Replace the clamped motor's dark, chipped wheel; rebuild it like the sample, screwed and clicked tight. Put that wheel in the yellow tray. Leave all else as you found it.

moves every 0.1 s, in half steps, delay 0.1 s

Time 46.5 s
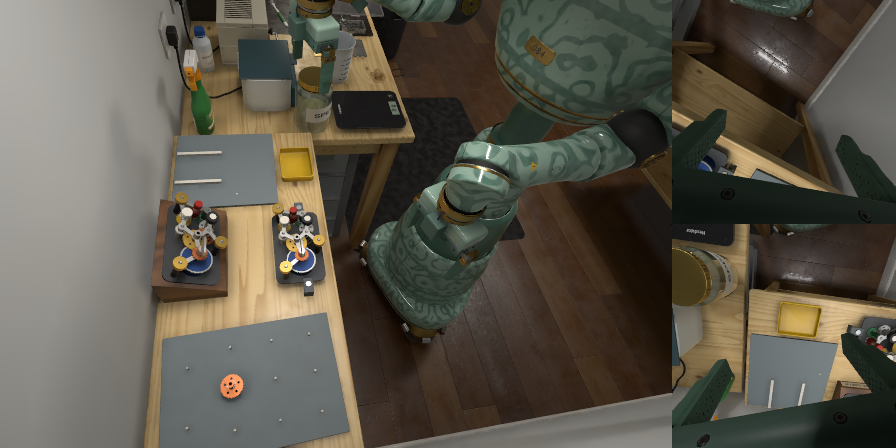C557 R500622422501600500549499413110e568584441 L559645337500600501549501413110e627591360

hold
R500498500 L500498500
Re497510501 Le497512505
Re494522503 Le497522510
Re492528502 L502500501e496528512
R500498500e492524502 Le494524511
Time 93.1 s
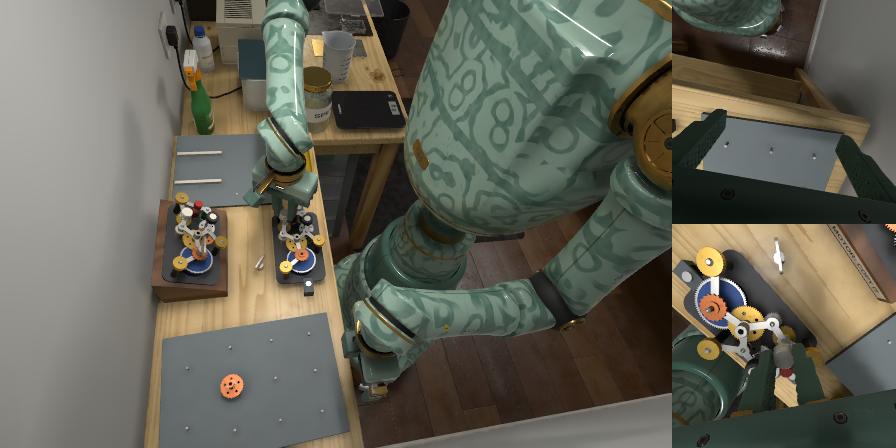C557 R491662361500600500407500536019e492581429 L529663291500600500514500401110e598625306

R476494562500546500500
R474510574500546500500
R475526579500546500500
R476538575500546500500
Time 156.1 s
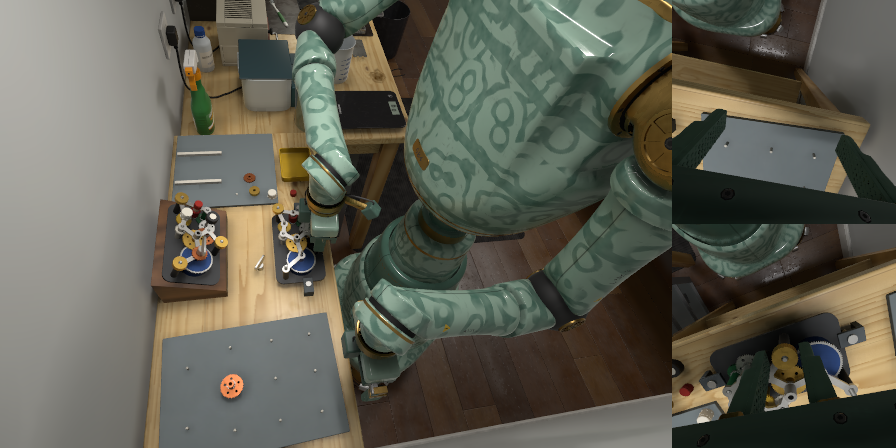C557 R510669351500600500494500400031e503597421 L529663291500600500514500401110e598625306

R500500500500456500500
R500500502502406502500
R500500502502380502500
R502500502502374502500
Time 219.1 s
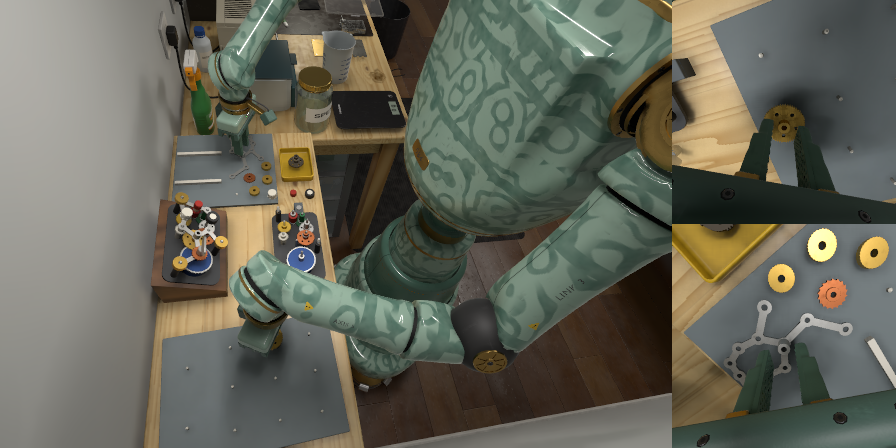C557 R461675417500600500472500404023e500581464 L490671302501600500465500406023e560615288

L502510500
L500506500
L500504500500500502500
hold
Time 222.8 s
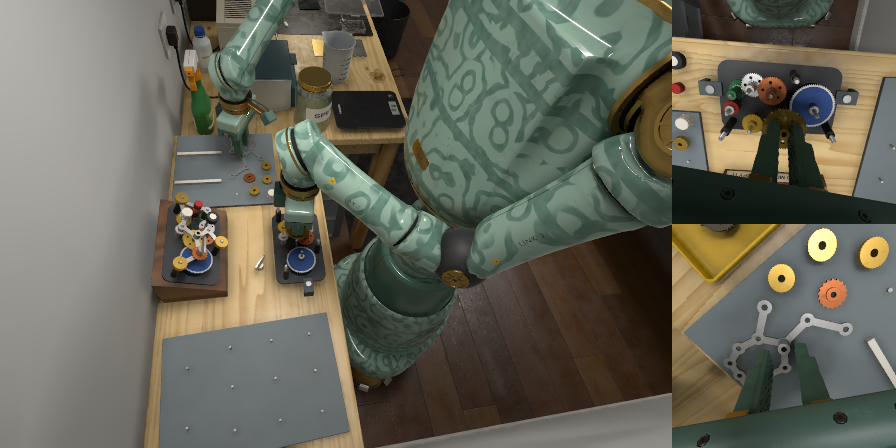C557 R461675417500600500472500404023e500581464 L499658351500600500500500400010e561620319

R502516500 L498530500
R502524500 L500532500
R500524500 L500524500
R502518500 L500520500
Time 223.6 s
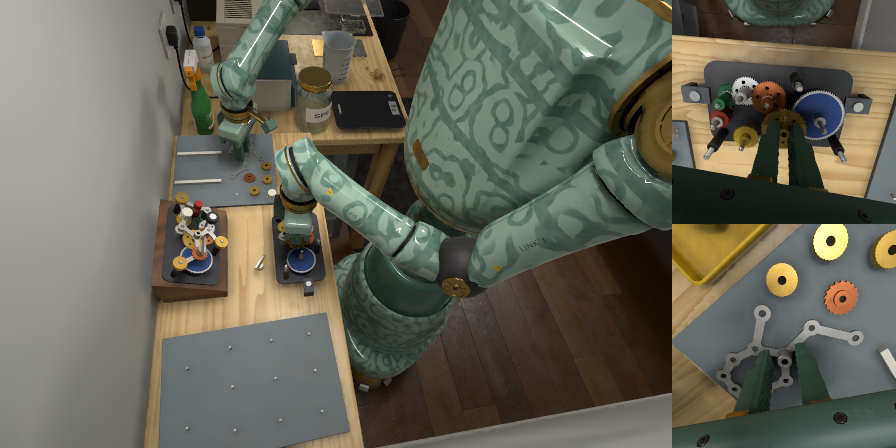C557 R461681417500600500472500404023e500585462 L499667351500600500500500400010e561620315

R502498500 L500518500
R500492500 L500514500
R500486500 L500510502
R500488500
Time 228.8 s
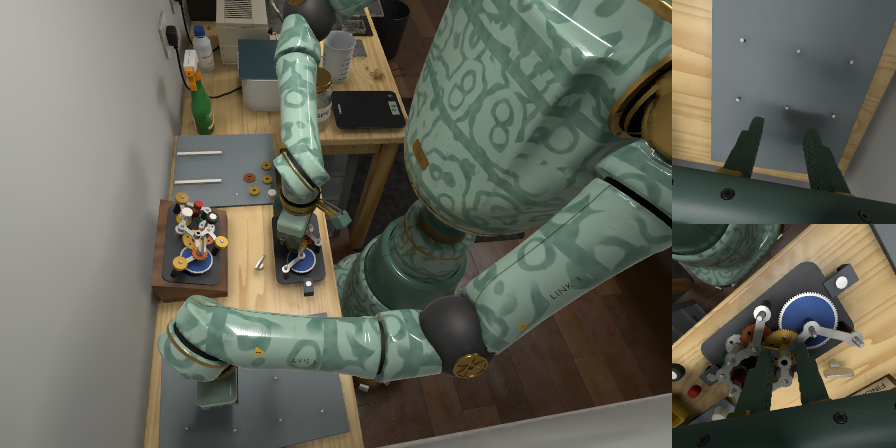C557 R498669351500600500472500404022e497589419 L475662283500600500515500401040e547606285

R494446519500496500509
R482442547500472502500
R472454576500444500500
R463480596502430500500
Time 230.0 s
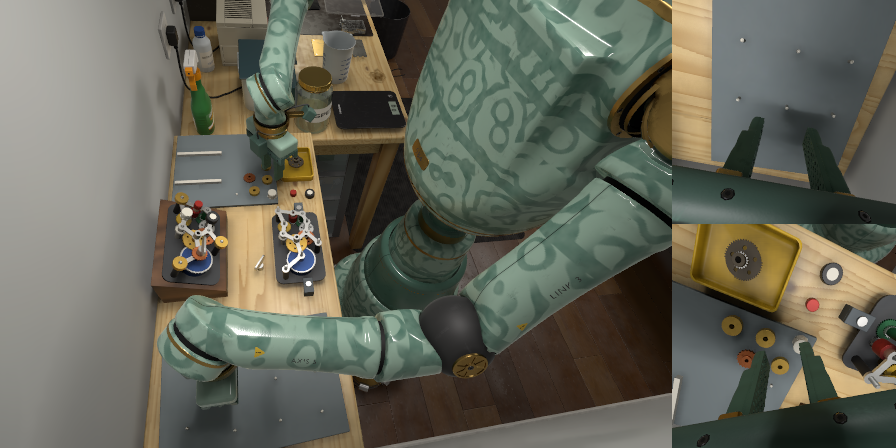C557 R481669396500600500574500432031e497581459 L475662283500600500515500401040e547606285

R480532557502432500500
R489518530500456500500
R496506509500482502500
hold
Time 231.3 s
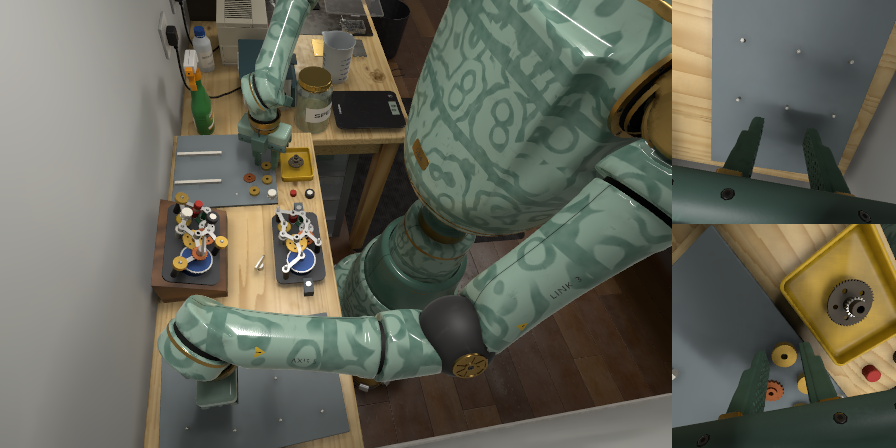C557 R477680409500600500596500472031e501584464 L475662283500600500515500401040e547606285

hold
R502502500500500498500
R502500502500500498482
R500498500500500500500
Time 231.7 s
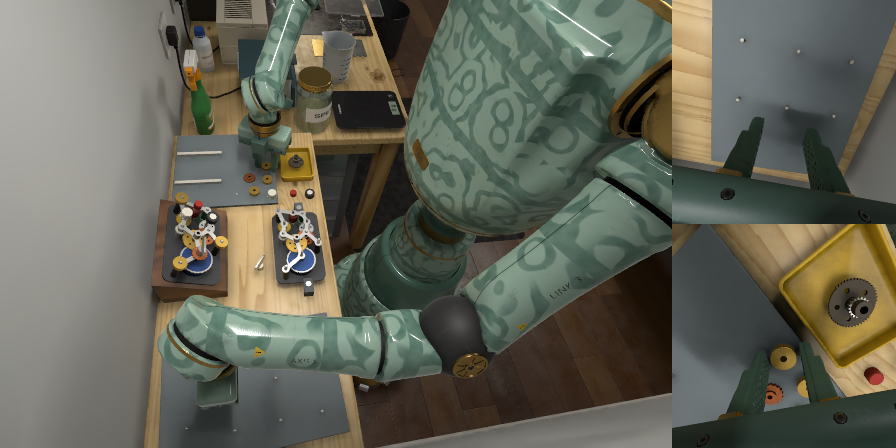C557 R477681409500600500596500472031e501585463 L475662283500600500515500401040e547606285

R500498500
hold
hold
R502492500
R502484500
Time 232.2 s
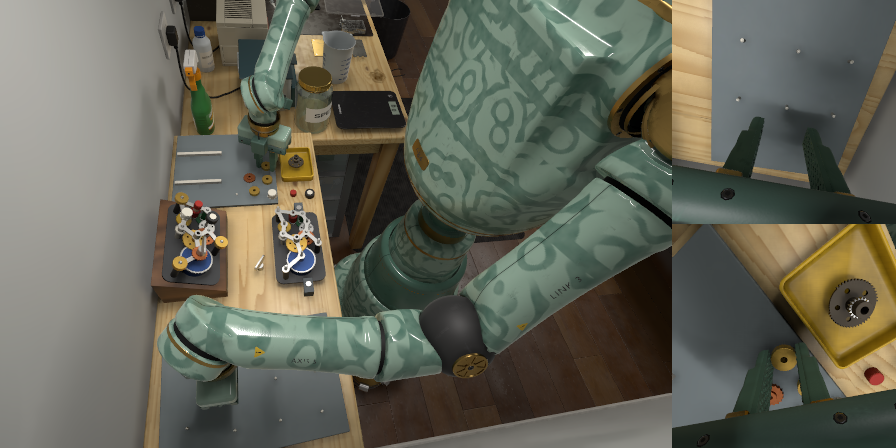C557 R477681409500600500596500472024e501585463 L475662283500600500515500401040e547606285

hold
R500494500
hold
hold
R503488488500456500500e489488494
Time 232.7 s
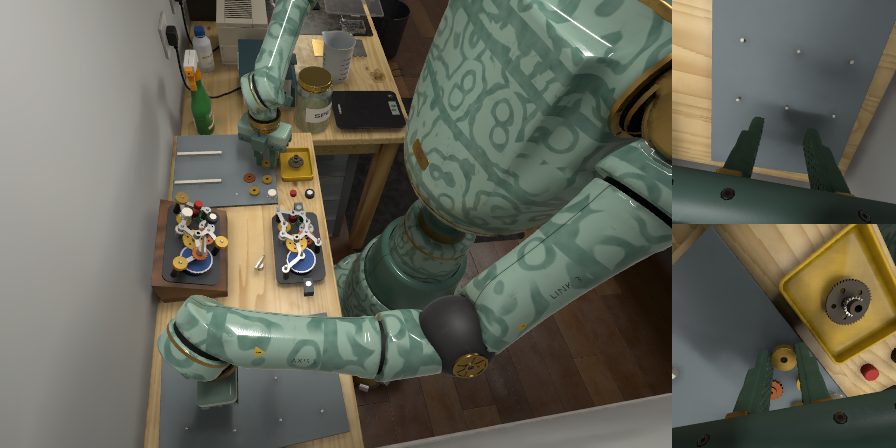C557 R477679409500600500596500472024e501583464 L475662283500600500515500401040e547606285

R507476477502410500500
R510470463502388502500
R514470454502388500500
R515470448500390500500
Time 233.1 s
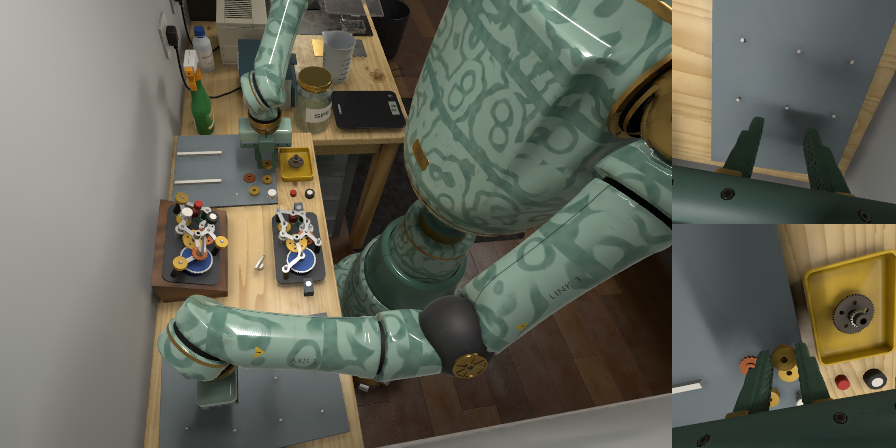C557 R478676406500600500599500513024e498581462 L475662283500600500515500401040e547606285

R516472446500388500500
R516472446500388500500
R516474446502388502500
R516476446502388502500
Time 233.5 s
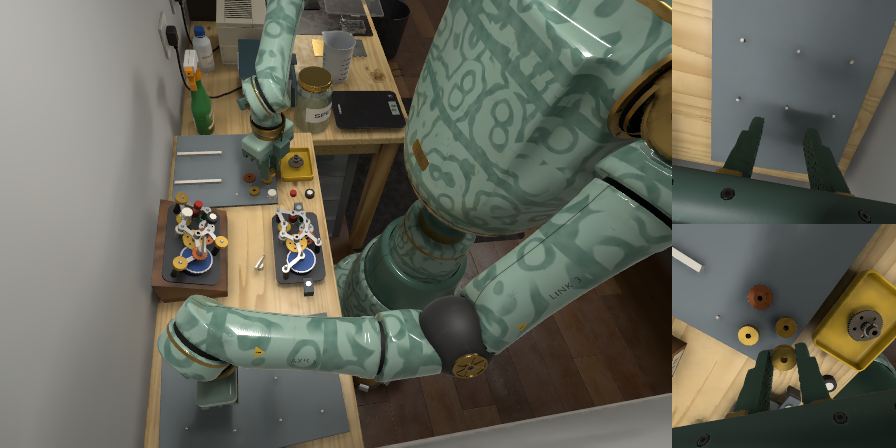C557 R481669394501600500551500586024e495579455 L475662283500600500515500401040e547606285

R516478444500388500500
R516478444500390500500
R516480442500388500500e486488450
R516484442500388502500
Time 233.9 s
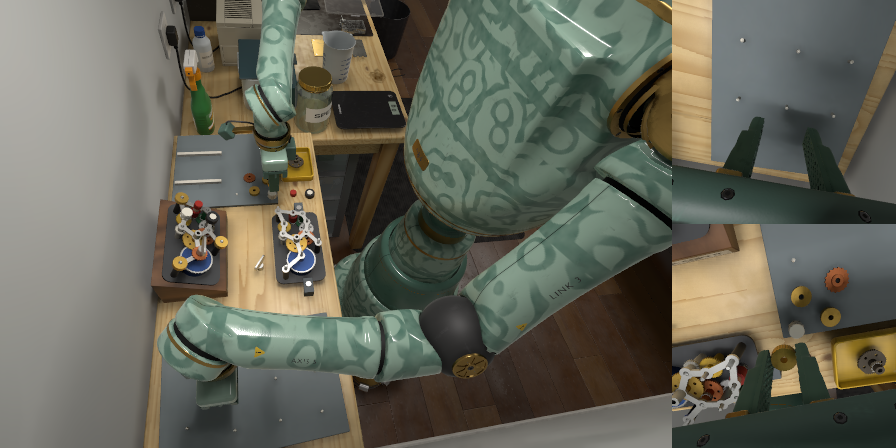C557 R483665384500600500482500598024e492578447 L475662283500600500515500401040e547606285

R514488444500388502500
R514500456500388500500
R509508469500396500500
R505510485500434502500
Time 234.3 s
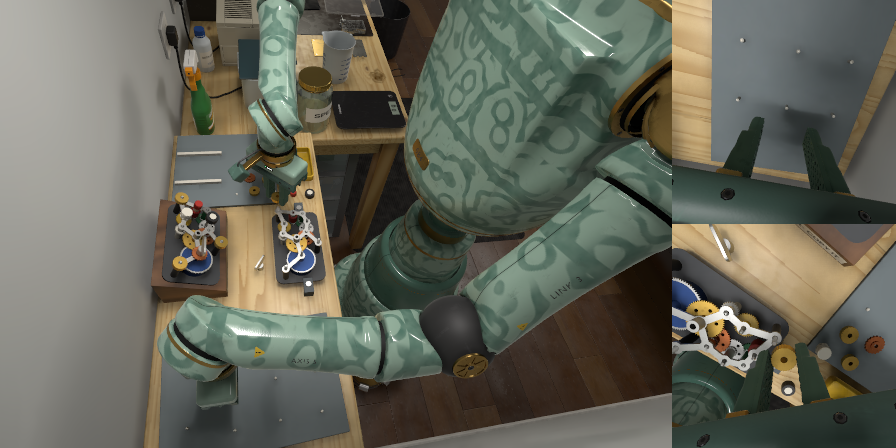C557 R487663371500600500411500546024e490577436 L475662283500600500515500401040e547606285

R503504497500474502500
hold
hold
R500506500
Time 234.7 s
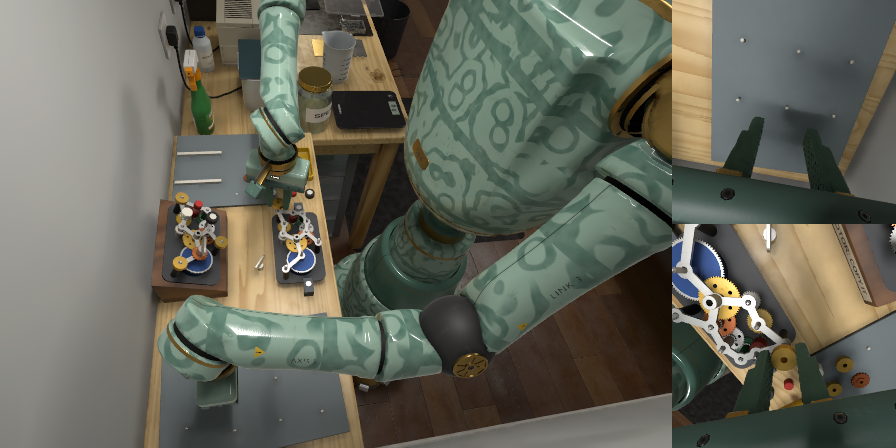C557 R487664369500600500402500518024e490578434 L475662283500600500515500401040e547606285

R500512500
R500516500
R500516500
R502512500500498500500
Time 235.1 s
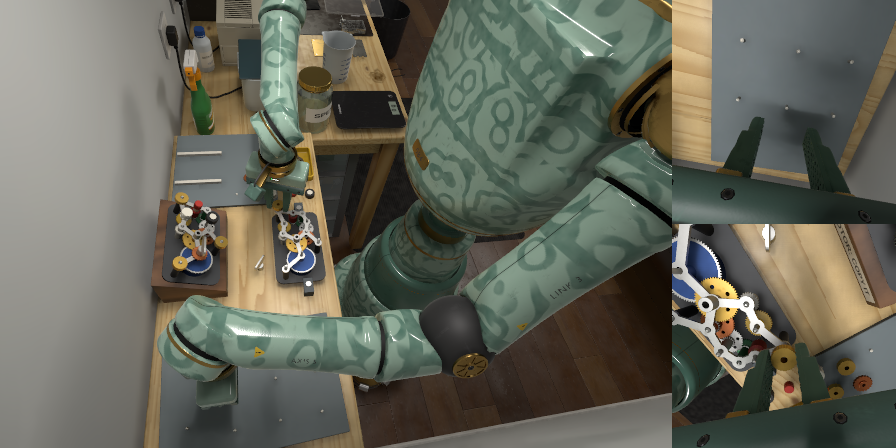C557 R487666369500600500402500519024e491579434 L475662283500600500515500401040e547606285

R502508500500506500500
R500504500500550500500
R500502502500596498500
R500502502498620498500
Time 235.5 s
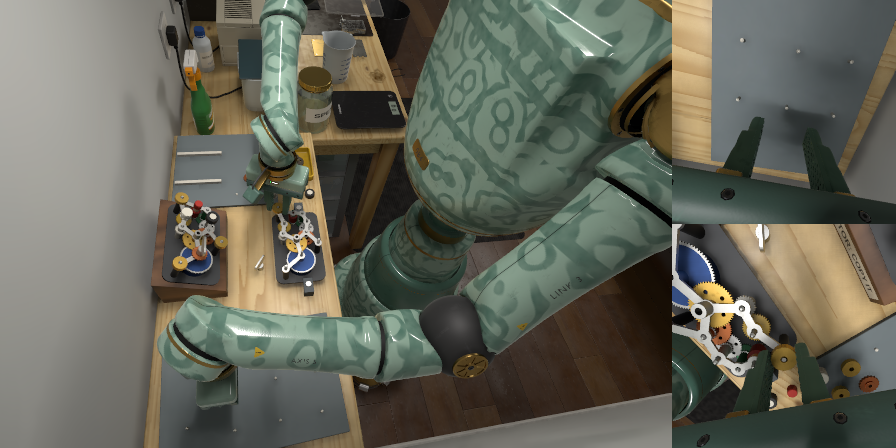C557 R487668369500600500405500531024e492581433 L475662283500600500515500401040e547606285

R500502502498626500500
R500502502498626500500
R502502502498626498500e500500502
R502502502498626498500
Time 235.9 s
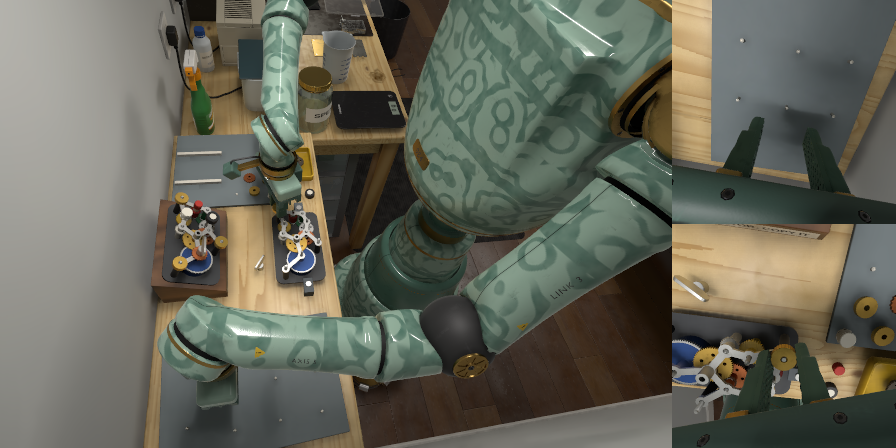C557 R487668369500600500463500593024e492582434 L475662283500600500515500401040e547606285

R502500502498626498500
R502500502498626498500
R502500502498628500500
R502500502498626500500
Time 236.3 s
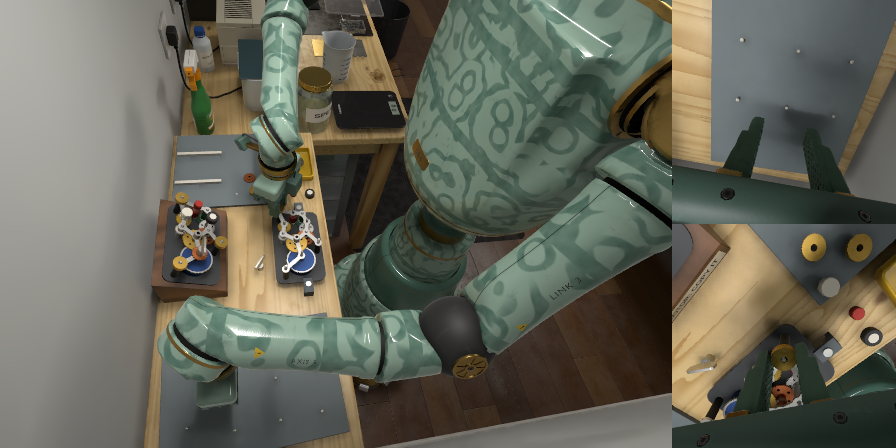C557 R487668369500600500550500587024e492582434 L475662283500600500515500401040e547606285

R502500502498624500500
R502500502498624498500
R502500502498624498500e500500500
R502500502500624498500
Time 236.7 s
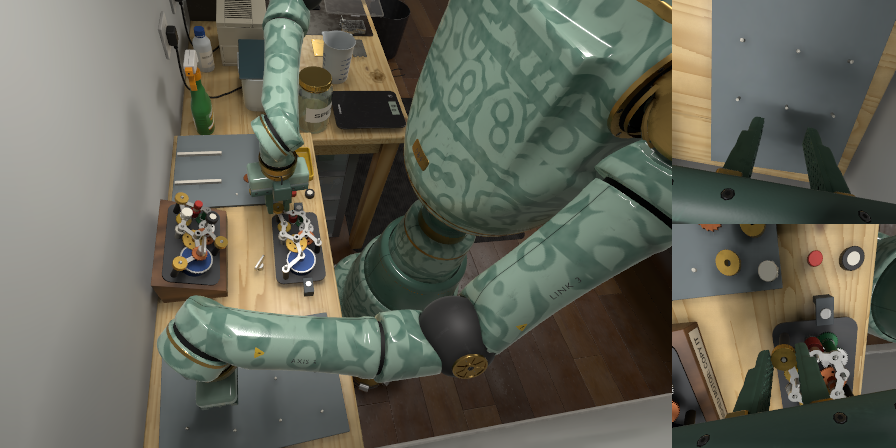C557 R487668369500600500597500526024e493584435 L475662283500600500515500401040e547606285

R502500502500624498500
R502500502498626498500
R502500502498626498500
R502500502498624498500
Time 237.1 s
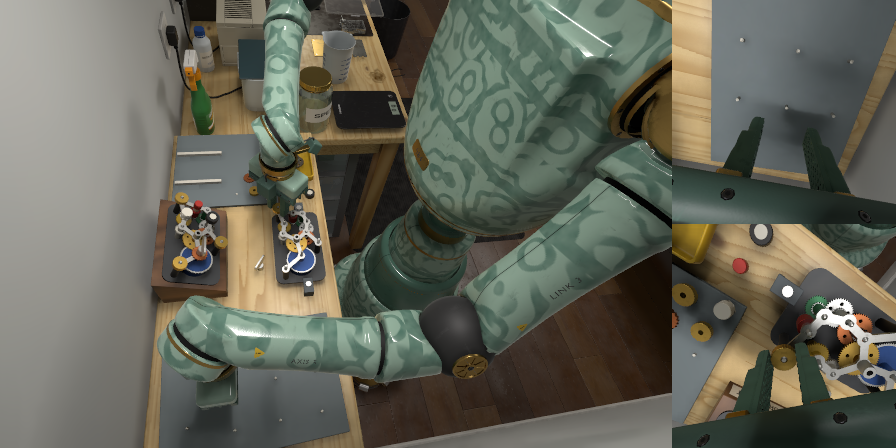C557 R487668369499600500573501432024e493584435 L475662283500600500515500401040e547606285

R502500500498624498500
R502500500498624498500
R502500500498618500500e500502502
R502500500498576500500
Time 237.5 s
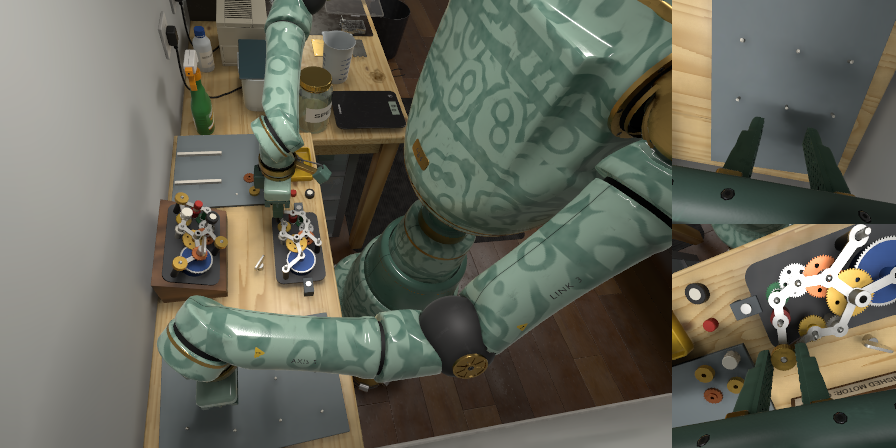C557 R487668369500600501493501400024e494585435 L475662283500600500515500401040e547606285

hold
R502500502498504500500
hold
R502500502500500500510
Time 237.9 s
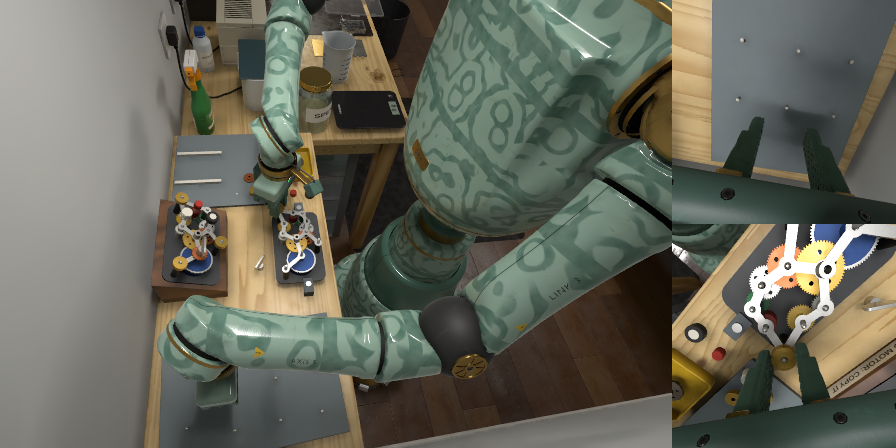C557 R487668369500600501460501408024e494585435 L475662283500600500515500401040e547606285

R502500500500498500507
R502500500500488502500
R500498500500448502500
R500498500500404500500
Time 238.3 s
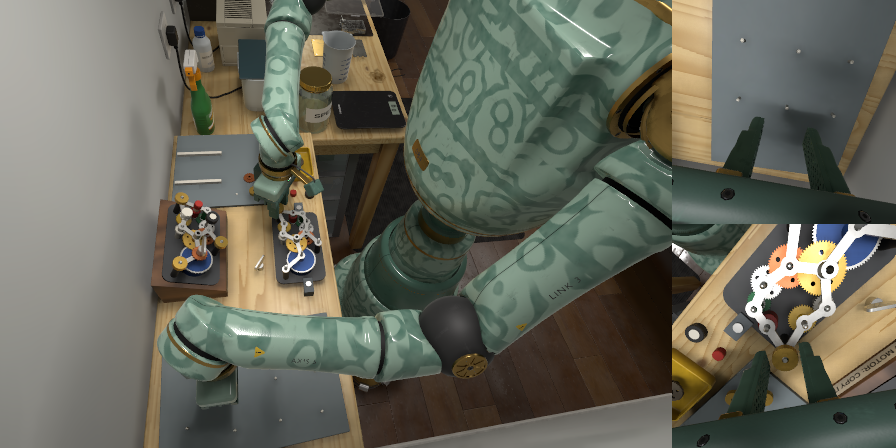C557 R488669369500600500462500407031e494586435 L475662283500600500515500401040e547606285

R500498500500382500500
R500498500500376502500
R500498500502376502500
R500500500502376502500
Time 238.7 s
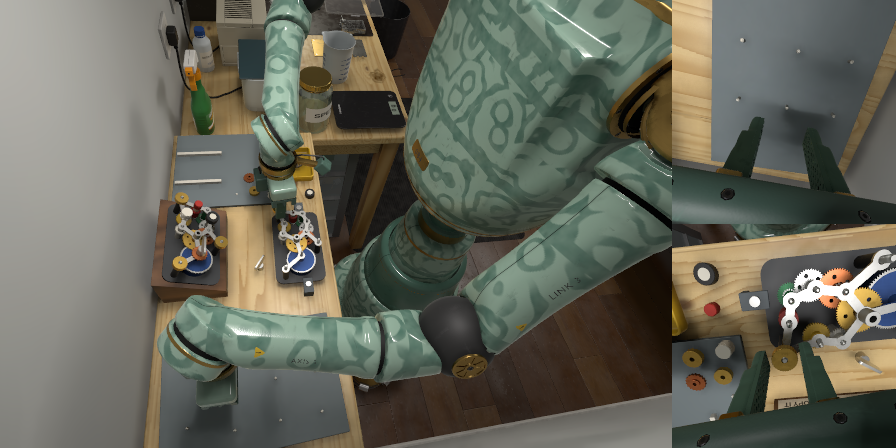C557 R487668369500600500537500407031e494585436 L475662283500600500515500401040e547606285

R500500500502374500500
R502500500502376500500
R502498500502376502500
R502498500500376502500
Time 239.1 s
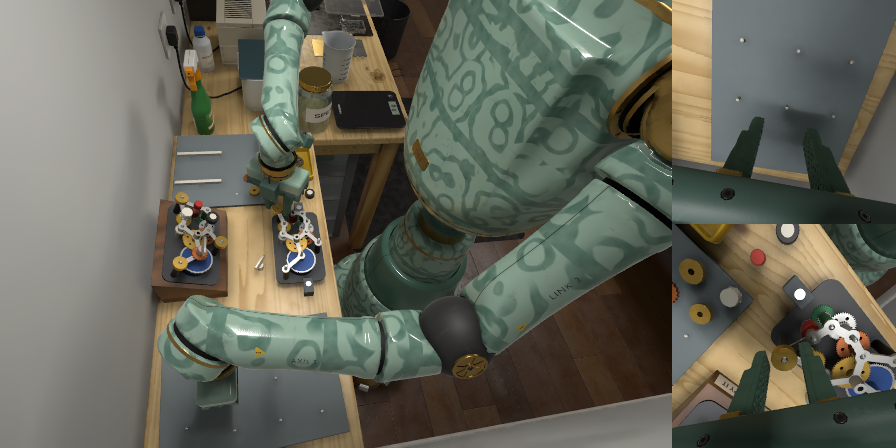C557 R487668369500600500596500471031e493584435 L475662283500600500515500401040e547606285

R500498500500376500500
R500500500502376500500e495490495
R500500500502376502500
R500498500500376502500
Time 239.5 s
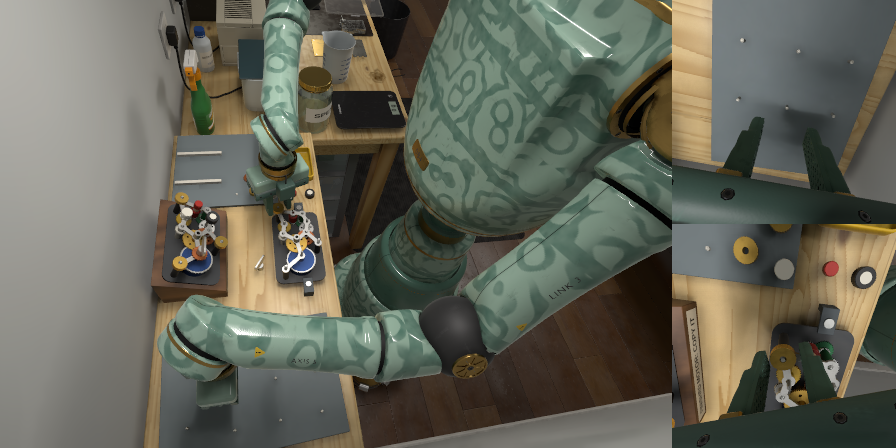C557 R487668369500600500588500547031e492583435 L475662283500600500515500401040e547606285

R502498502500376500500
R502500502502376502500
R502500500502376502500
R502498498500376502500
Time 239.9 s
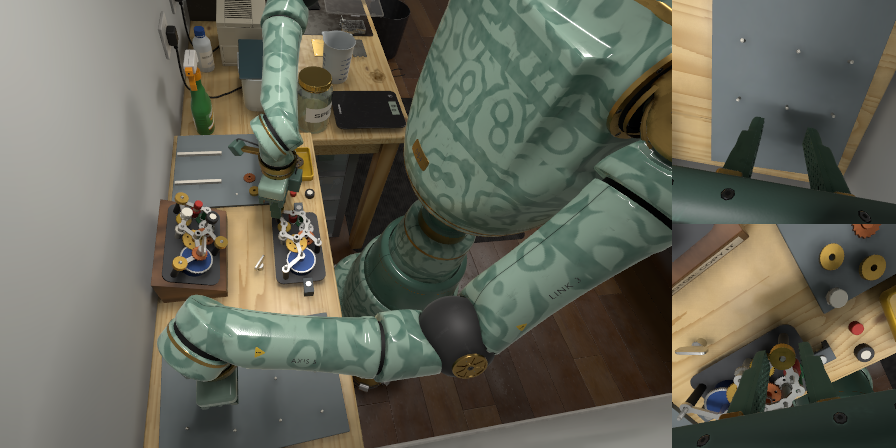C557 R487668369500600500507500600031e492582434 L475662283500600500515500401040e547606285

R500498500500376500500
R500500502502376500500
R500500500502376502500
R500498500500384502500
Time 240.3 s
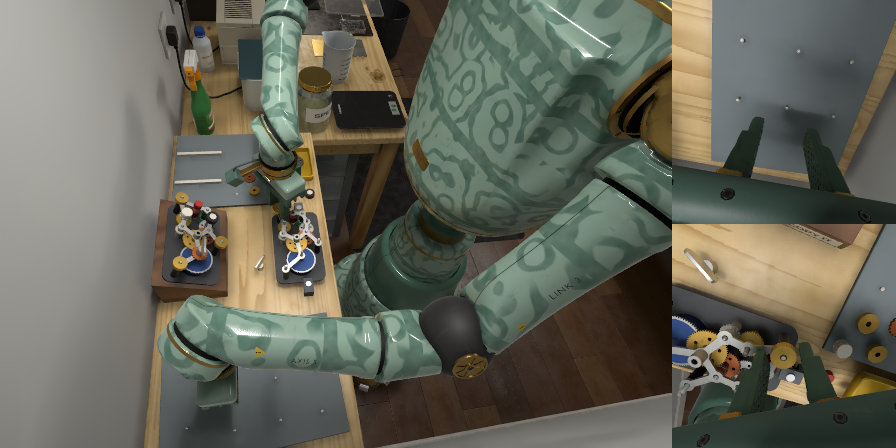C557 R488668369501600500427500568031e492581434 L475662283500600500515500401040e547606285

R500498500500424500500
R500498502500478500482
R500500500500544500500
R502500500500594500500e500498500
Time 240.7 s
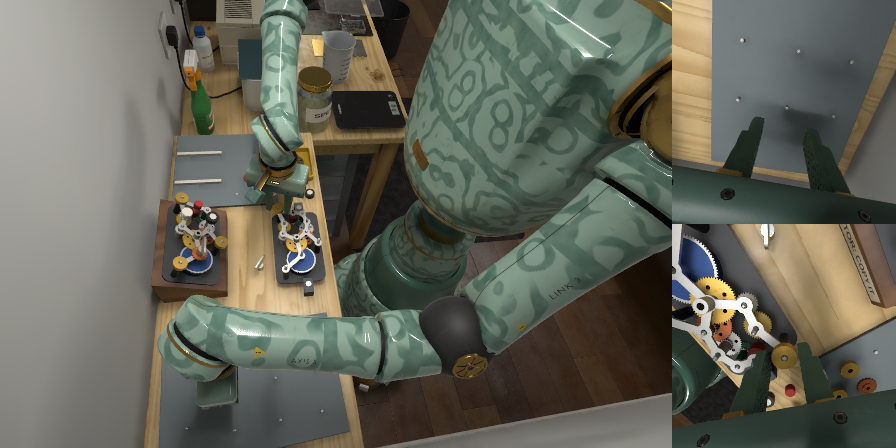C557 R487668369500600500402500520024e492581434 L475662283500600500515500401040e547606285

R502500500498620500500
R502500500498626498500
R502500500498626498500
R500500500498624498500
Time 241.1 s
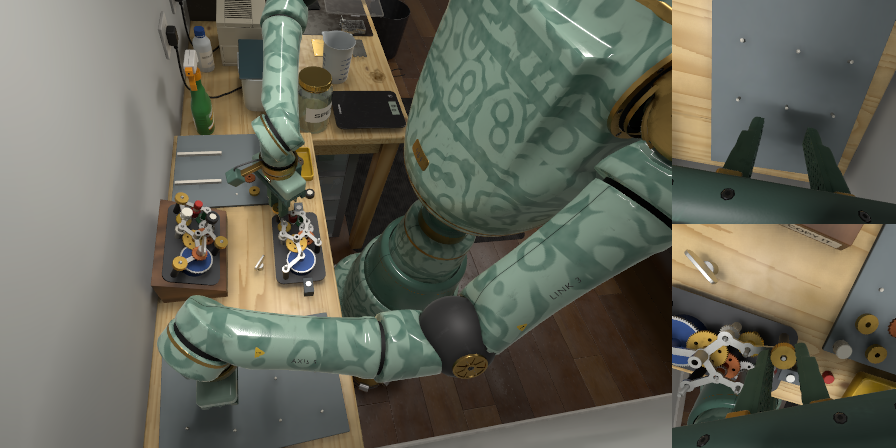C557 R487668369500600500435500576023e492581434 L475662283500600500515500401040e547606285

R500500500498624498500
R500500502498624498500e500498500
R500500502498626500500
R500500502498626500500
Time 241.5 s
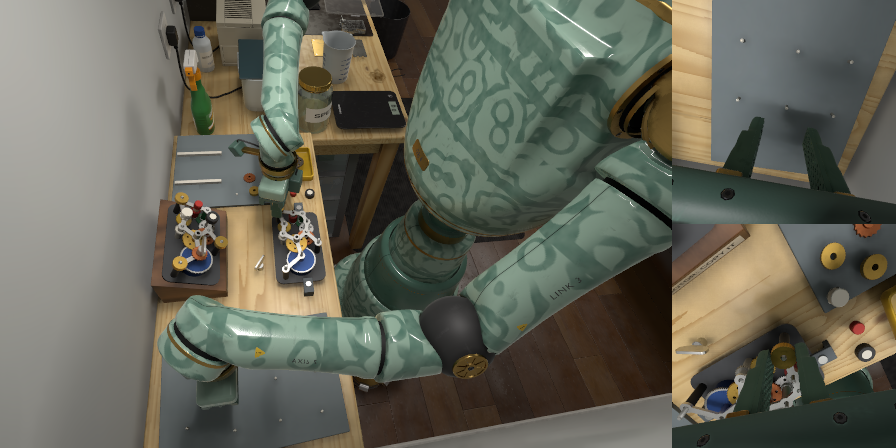C557 R487668369500600500529500596023e492582434 L475662283500600500515500401040e547606285

R500500502498624500500
R502500502498624500500
R502500502500624498500
R502500502500626498500
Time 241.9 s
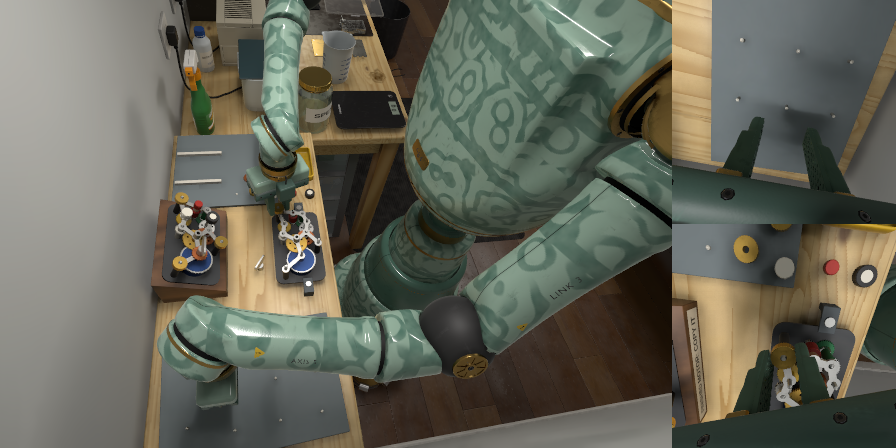C557 R487668369500600500593500537023e493583435 L475662283500600500515500401040e547606285

R502500502498624498500
R502500502498624498500e500500502
R503500503498624498500
R503500503500626498500
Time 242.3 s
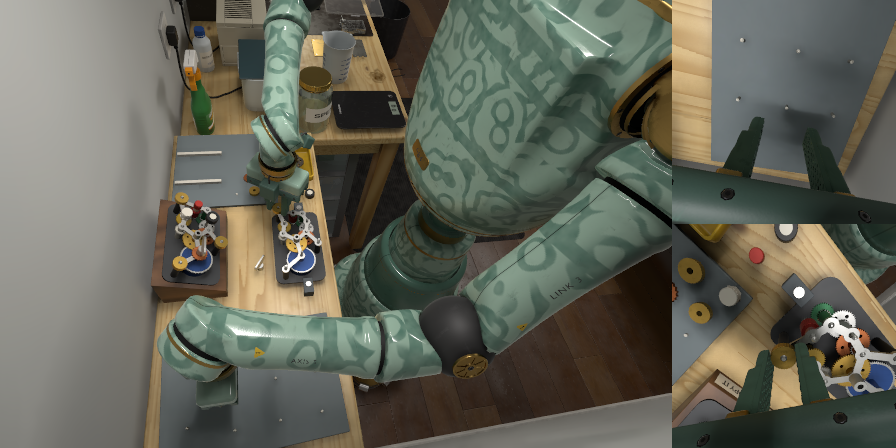C557 R487668369500600500587500450023e493584435 L475662283500600500515500401040e547606285

R503500503498626498500
R503500503498624498500
R503500503498624498500
R504500501498616498500
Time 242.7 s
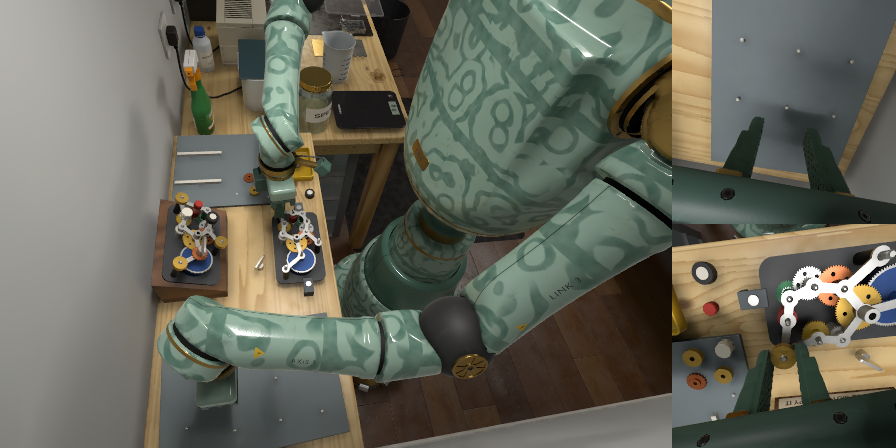C557 R487668369499600500515500401023e494585435 L475662283500600500515500401040e547606285

R504500501498574498500
R504500501498530500500
hold
hold
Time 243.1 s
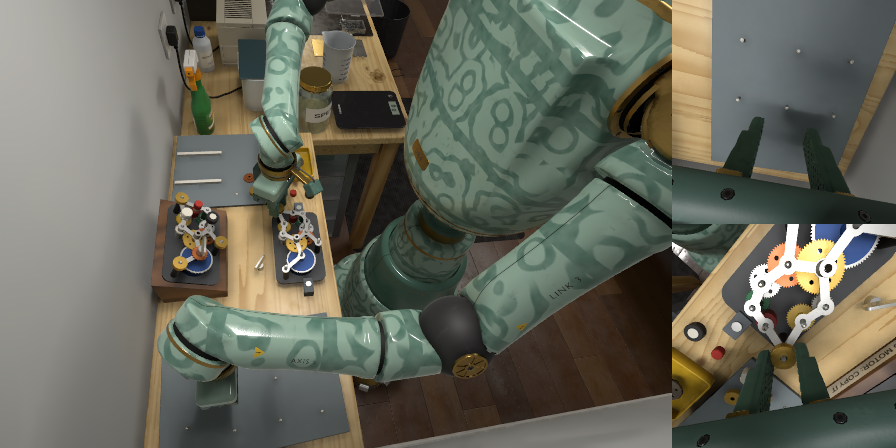C557 R487668369500600501460501408023e494586435 L475662283500600500515500401040e547606285

R504500501498498500510
R504500501500488500508
R502498500500446500500
R500498498500404500500e495490497
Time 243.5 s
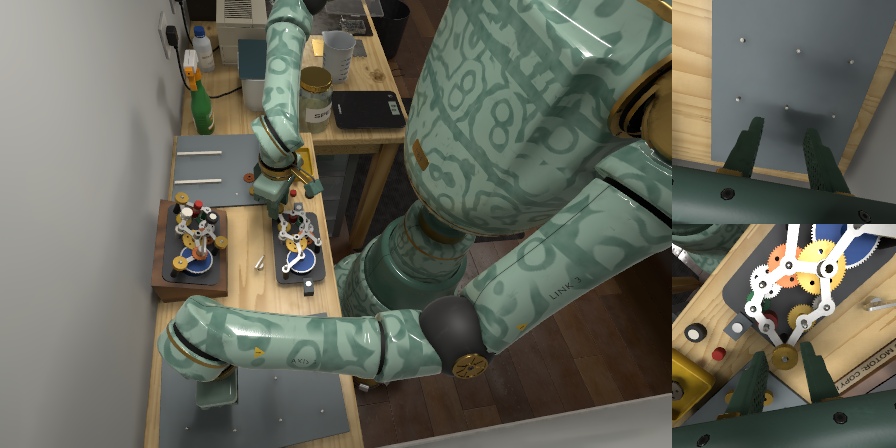C557 R487669369500600500462500408031e494586436 L475662283500600500515500401040e547606285

R500500500500380500500
R502500500500376502500
R502498500502376502500
R500498500502376502500
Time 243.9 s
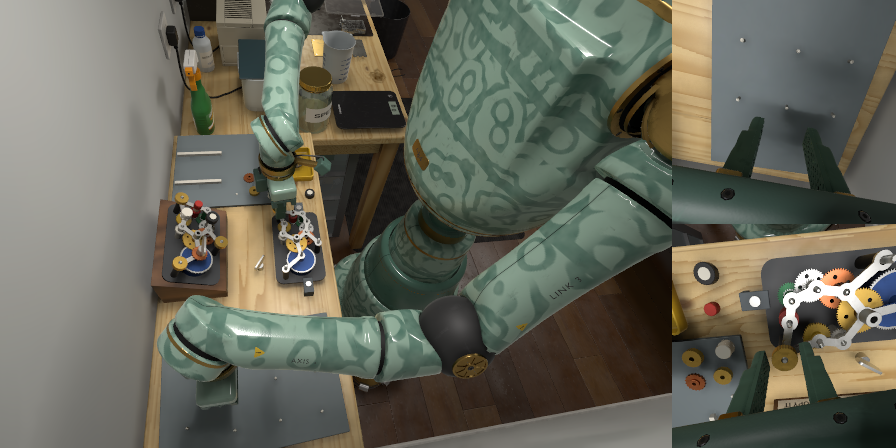C557 R488669369500600500538500407031e494585435 L475662283500600500515500401040e547606285

R500498500502376500500
R500500500502376500500
R500500500500376500500
R502500500500376502500
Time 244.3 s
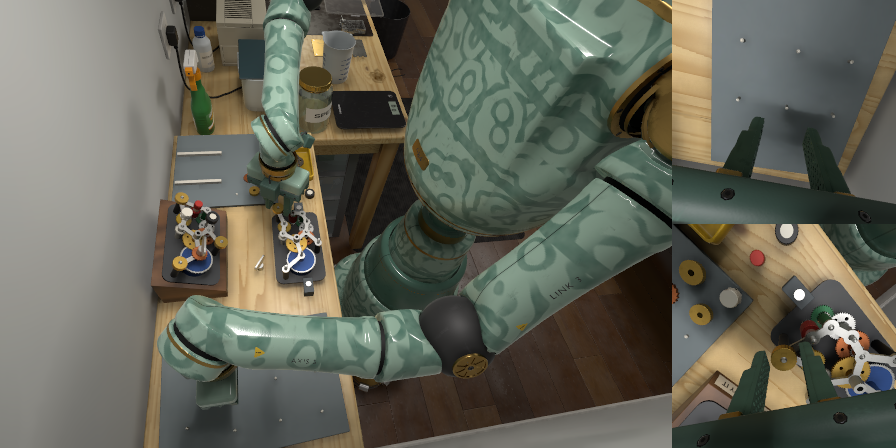C557 R487668369500600500596500471031e493584435 L475662283500600500515500401040e547606285

R502498500502376502500
R500498500502376502500
R500500500502376500500
R500500502500376500500
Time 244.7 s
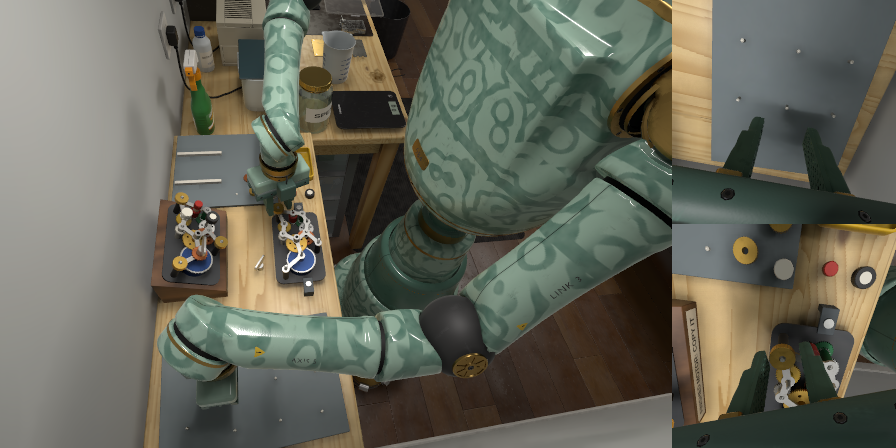C557 R488668369500600500582500557031e493583435 L475662283500600500515500401040e547606285

R500498500500376502500
R500498500500376502500e495490497
R502500500502376502500
R502500500502376502500
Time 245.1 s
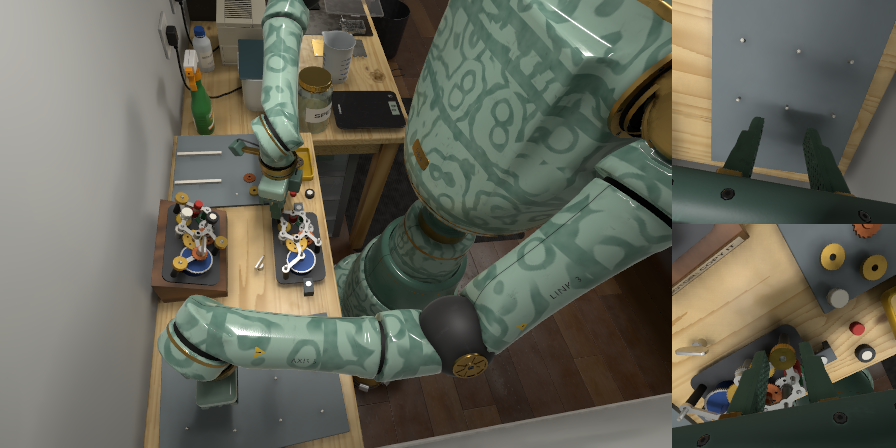C557 R487668369500600500507500600031e492582434 L475662283500600500515500401040e547606285

R502498500502376500500
R500498502500376500500
R500500502500376500500
R500500500500382502500
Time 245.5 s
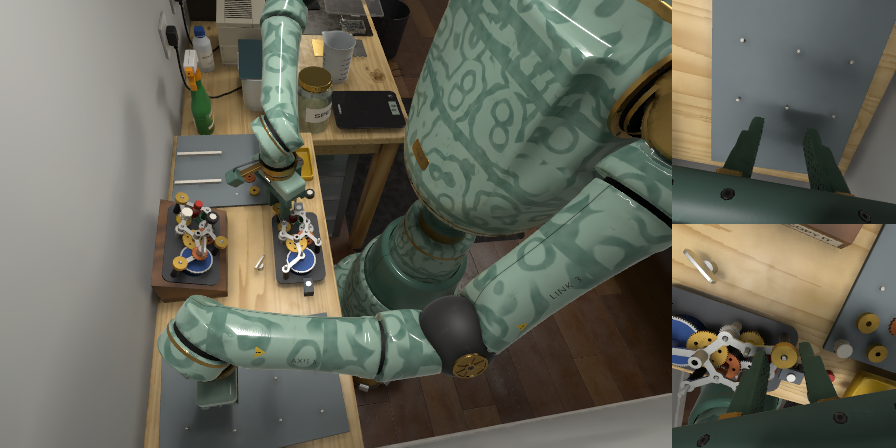C557 R487668369500600500427500568031e492581434 L475662283500600500515500401040e547606285

R500500500500424502500
R502498500500478500482
R502500500500544500500
R500500500500594500500
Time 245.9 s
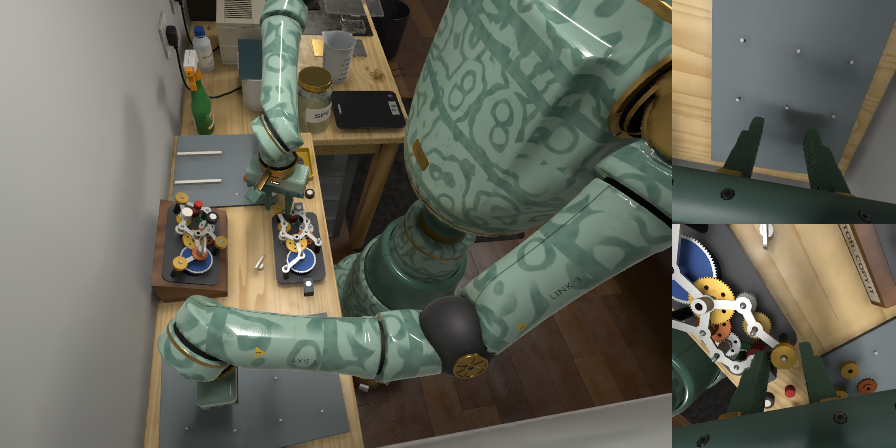C557 R487668369500600500402500520026e492581434 L475662283500600500515500401040e547606285

R502500498498620498500
R500500500498626498500
R500500500498624498500e500498500
R500500500498626500500
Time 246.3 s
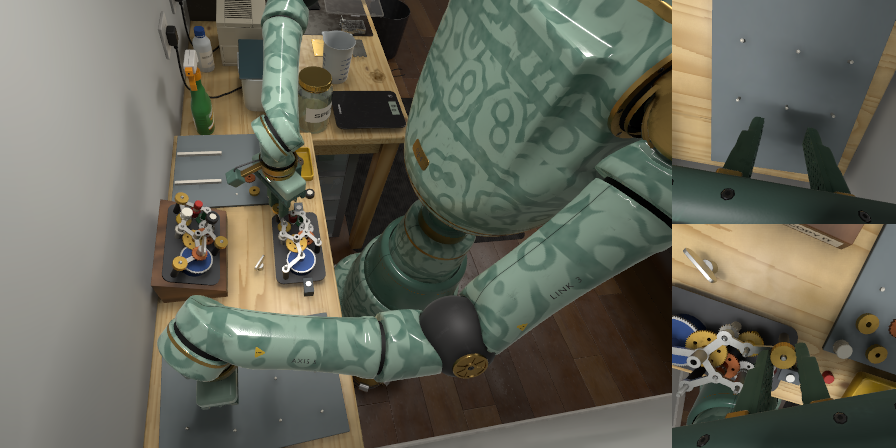C557 R488668369500600500443500582024e492582434 L475662283500600500515500401040e547606285

R500500500498626500500
R500500502498624498500
R500500502498624498500
R500500502498626500500
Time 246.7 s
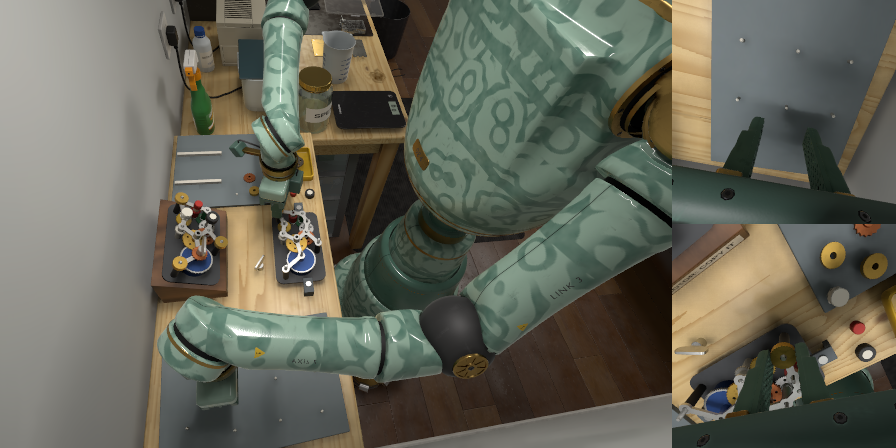C557 R488668369500600500529500596024e492582434 L475662283500600500515500401040e547606285

R499500504500626500500
R499500504498626500500
R501500504498624500500e499500504
R501500504500624498500
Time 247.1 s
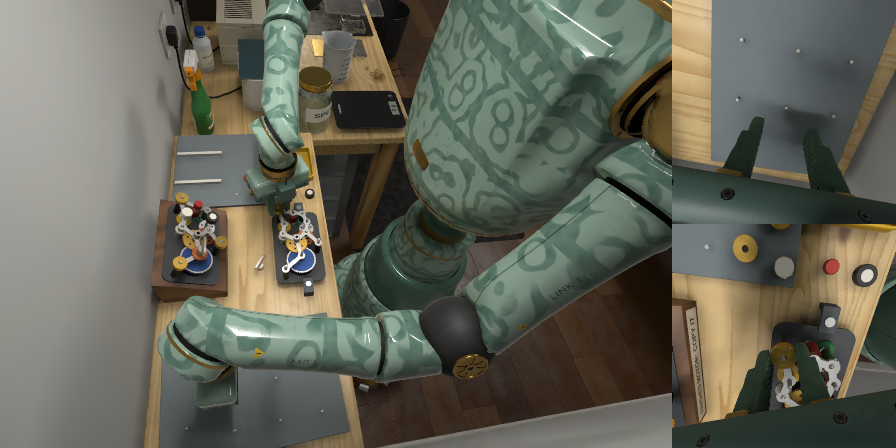C557 R487669369500600500593500536024e493584434 L475662283500600500515500401040e547606285

R501500504500624498500
R503500505500626498500
R503500505498626498500
R503500505498624498500
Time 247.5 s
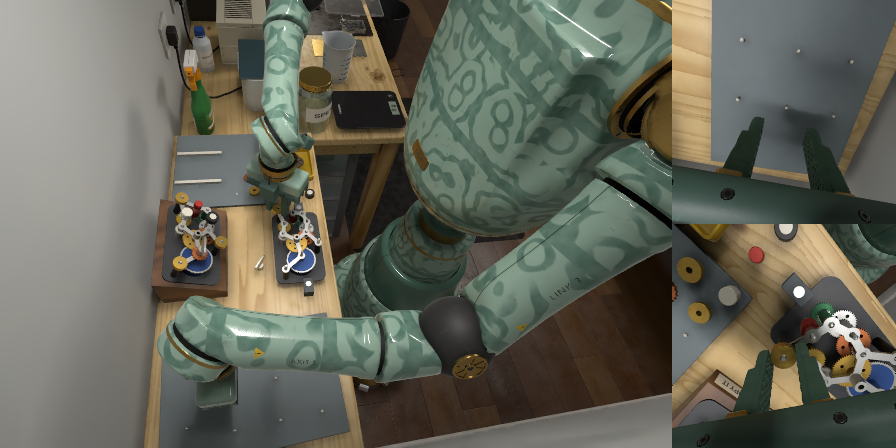C557 R487669369499600500586501450024e493584435 L475662283500600500515500401040e547606285

R503500503498624498500
R505500503498624498500e502502502
R505500503498624498500
R506500501497618497500
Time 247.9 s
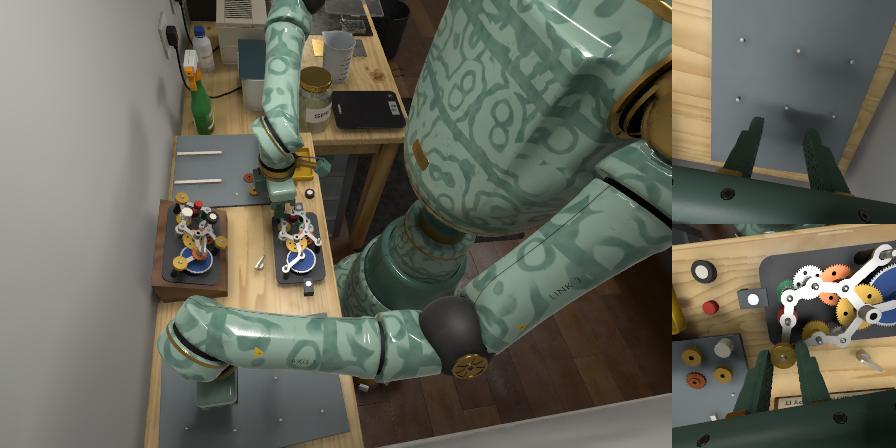C557 R487669369499600500526501403024e494585435 L475662283500600500515500401040e547606285

R506500501497576497500
hold
hold
hold
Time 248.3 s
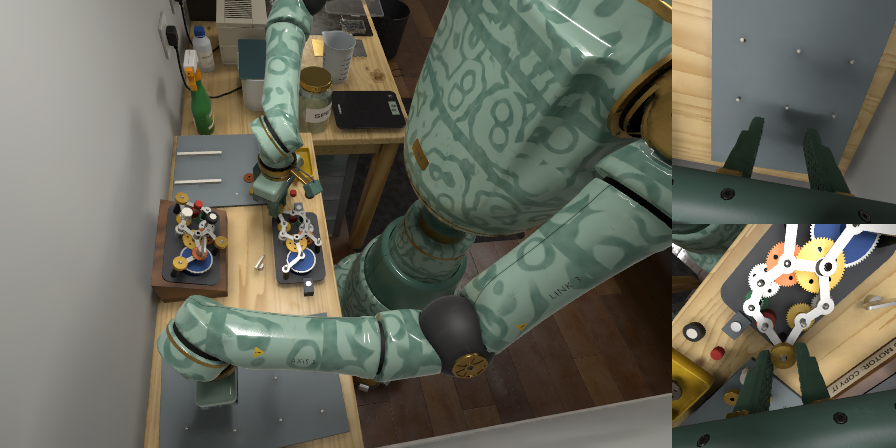C557 R487669369500600500460500408024e494586435 L475662283500600500515500401040e547606285

R504500501500498500510
R504500501500490500507
R504498499500448500500
R502498498500404500500
